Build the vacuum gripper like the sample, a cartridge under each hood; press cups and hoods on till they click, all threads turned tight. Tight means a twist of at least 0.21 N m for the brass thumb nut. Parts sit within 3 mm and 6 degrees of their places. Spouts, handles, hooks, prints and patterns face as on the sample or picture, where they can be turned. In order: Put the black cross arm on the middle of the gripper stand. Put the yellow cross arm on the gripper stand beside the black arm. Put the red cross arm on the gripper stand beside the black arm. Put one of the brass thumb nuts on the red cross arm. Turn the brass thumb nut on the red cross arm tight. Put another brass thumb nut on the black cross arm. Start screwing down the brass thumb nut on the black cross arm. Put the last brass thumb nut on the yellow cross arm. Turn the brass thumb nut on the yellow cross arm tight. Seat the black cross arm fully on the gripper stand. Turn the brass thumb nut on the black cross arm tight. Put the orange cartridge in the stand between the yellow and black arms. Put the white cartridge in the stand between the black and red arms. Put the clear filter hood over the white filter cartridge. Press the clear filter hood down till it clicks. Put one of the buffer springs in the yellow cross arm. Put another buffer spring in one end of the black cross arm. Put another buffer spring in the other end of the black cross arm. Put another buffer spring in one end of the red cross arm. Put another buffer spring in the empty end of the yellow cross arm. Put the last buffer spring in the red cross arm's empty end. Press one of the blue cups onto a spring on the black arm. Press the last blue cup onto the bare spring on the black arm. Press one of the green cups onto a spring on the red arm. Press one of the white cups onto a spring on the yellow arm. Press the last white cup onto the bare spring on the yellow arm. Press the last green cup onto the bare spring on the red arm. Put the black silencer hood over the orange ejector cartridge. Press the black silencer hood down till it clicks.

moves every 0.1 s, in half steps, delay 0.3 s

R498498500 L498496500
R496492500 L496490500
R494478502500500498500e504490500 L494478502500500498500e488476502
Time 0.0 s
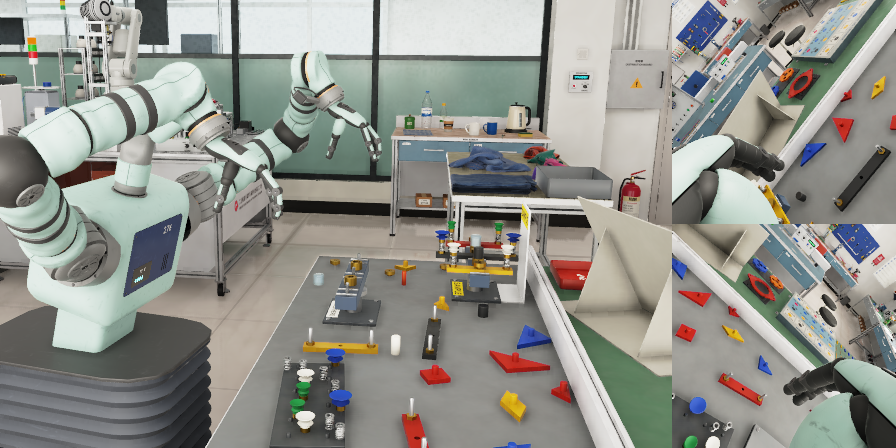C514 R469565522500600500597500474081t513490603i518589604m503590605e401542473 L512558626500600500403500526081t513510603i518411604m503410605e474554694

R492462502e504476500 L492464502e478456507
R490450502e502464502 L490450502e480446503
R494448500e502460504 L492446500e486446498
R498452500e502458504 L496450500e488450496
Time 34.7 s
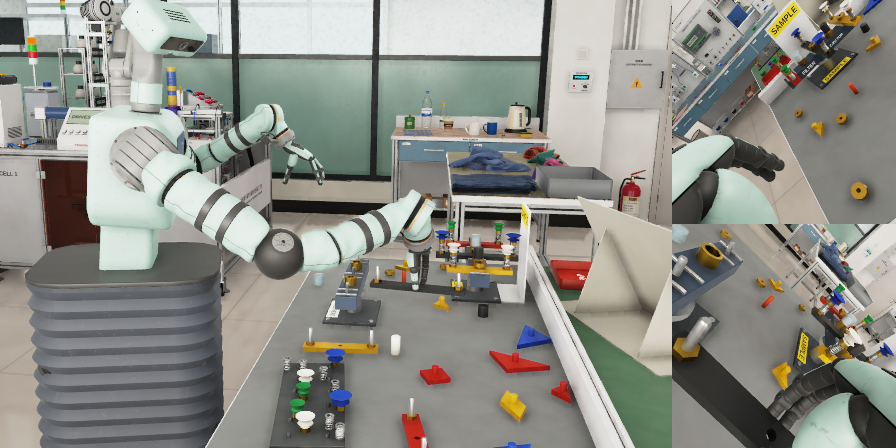C514 R545620617501600500534499594022t512522604i521556605m506557605e478592557 L479593749500600500400500503081t513510603i518411604m503410605e393586764

R422478565502486501500t504525491
R420494568502486501500
R423508565502486501500
R429518557501486502500
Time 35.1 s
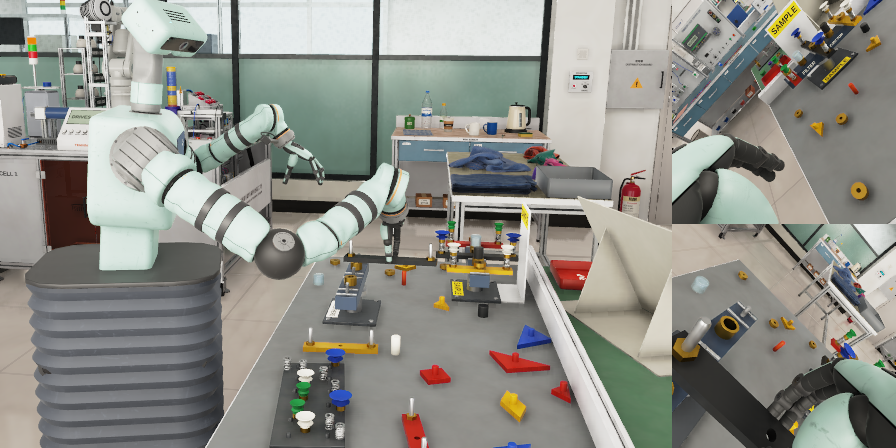C514 R529612631501600501524499597022t512522604i521556605m506557605e478593558 L479593749500600500400500503081t513510603i518411604m503410605e394586764

R449520540500490500500
R471518521502494499500
R487510506
hold
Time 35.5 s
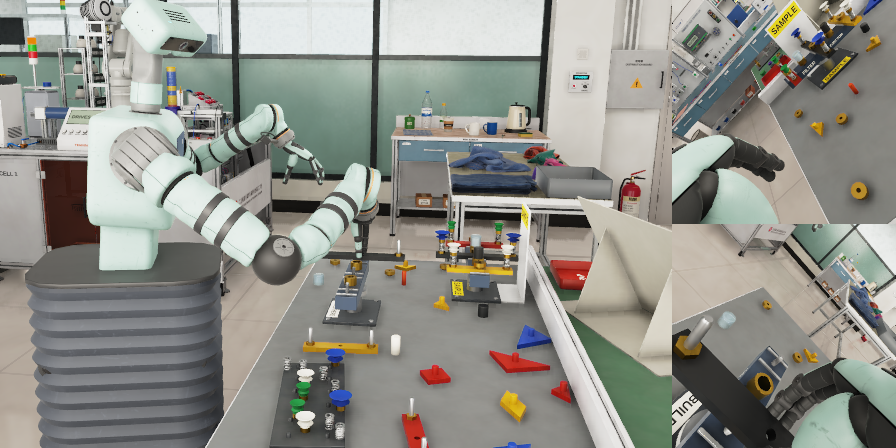C514 R515616643501600501515499599022t513521604i521556605m506556605e476597562 L479593749500600500400500503081t513510603i518411604m503410605e394586764

R498496499
hold
hold
R499500498499500502500
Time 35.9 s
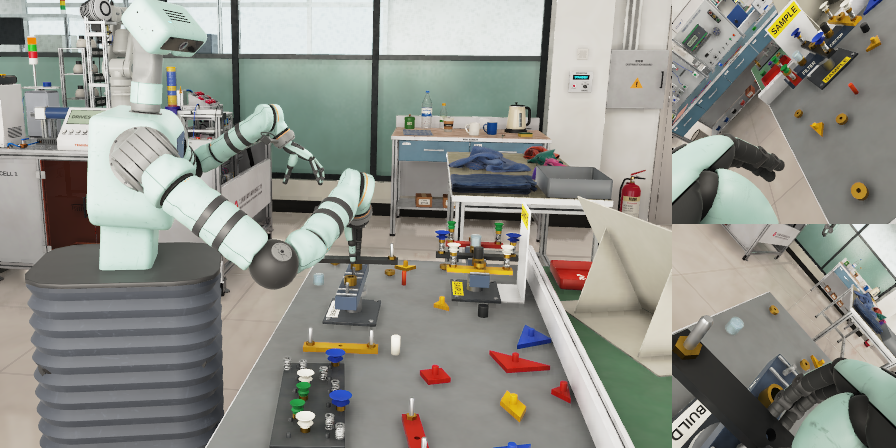C514 R514618644501600502514498599022t513521604i521556605m506556605e475599563 L479593749500600500400500503081t513510603i518411604m503410605e394586764

R500504500495502506500
R500504500
R499506498e494508508
R497508497
R497506497
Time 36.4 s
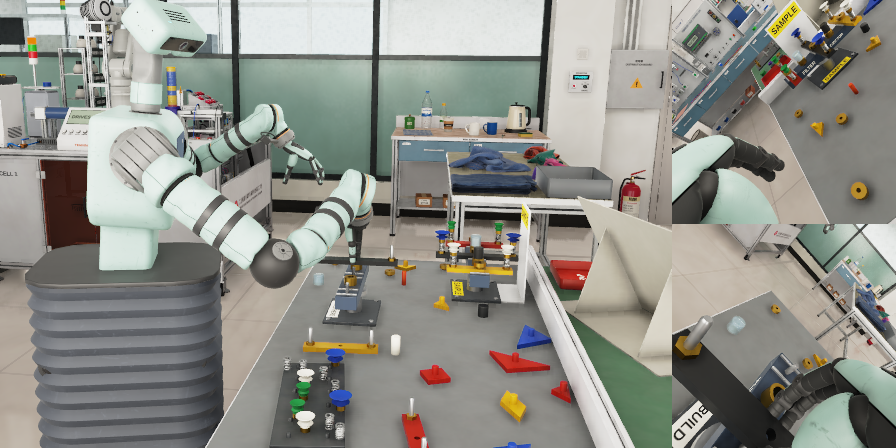C514 R514619644498600500515501599022t513521604i521556605m506556605e476598564 L479593749500600500400500503081t513510603i518411604m503410605e394586764

R499506498
R499508498
R498508499
R498506499
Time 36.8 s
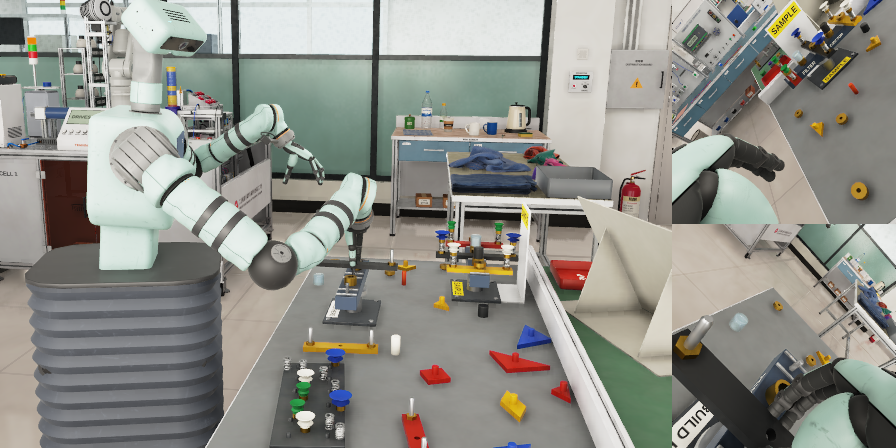C514 R514621644498600500515501599022t513521604i521556605m506556605e474600565 L479593749500600500400500503081t513510603i518411604m503410605e394586764

R497506497
R497506497t504525490i497486495m498488496
R499506498
R499504498
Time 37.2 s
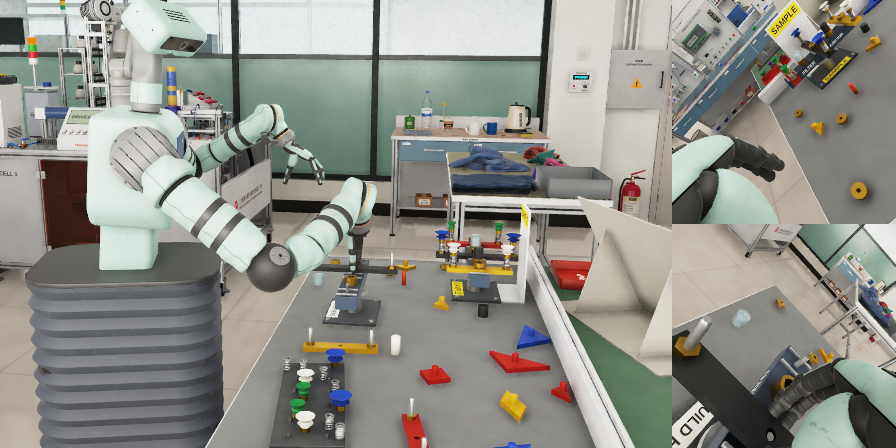C514 R514624644498600500515501599022t513521604i521556605m506556605e473601565 L479593749500600500400500503081t513510603i518411604m503410605e394586763

R498500499
hold
hold
hold
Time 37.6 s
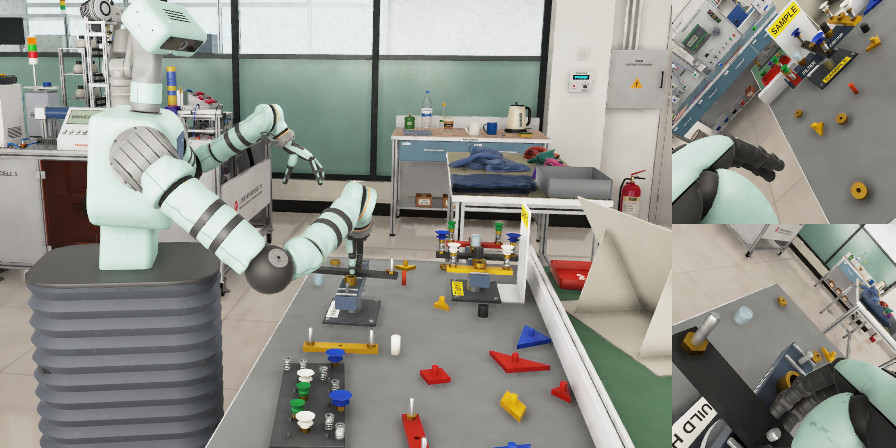C514 R514626644498600500515501599022t515521604i520556605m505555605e473602565 L479593749500600500400500503081t513510603i518411604m503410605e394586763

Rt500513497i499493498m500495498
Rt499500500i500500501m500499500
Rt500499500i500501500m500501500
Rt500499500i500502500m500502500
Rt500499500i500502500m500503500
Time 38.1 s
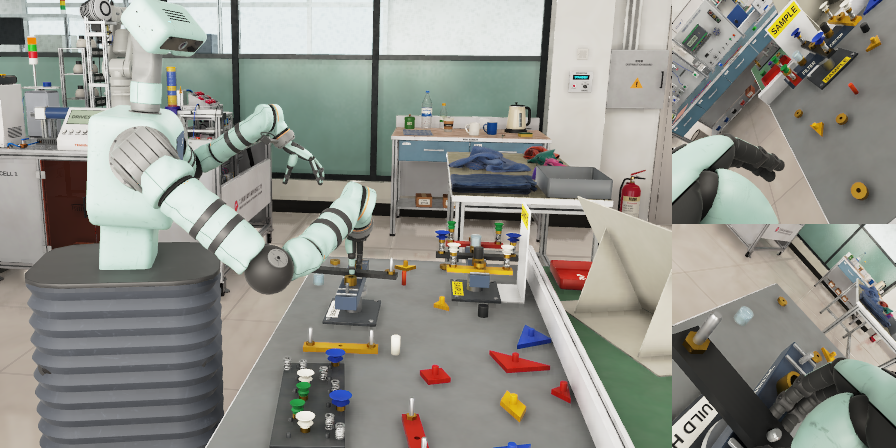C514 R514626644498600500515501599024t515520604i519557605m505556605e473602565 L479593749500600500400500503081t513510603i518411604m503410605e394586763

R499494498t500498500i500503500m500503500
R499476498t499492500i500508500m500508500
R498458492t499488500i500513500m500513500
R494440473t499488500i500513500m500514500
R493432448500498500500t499492500
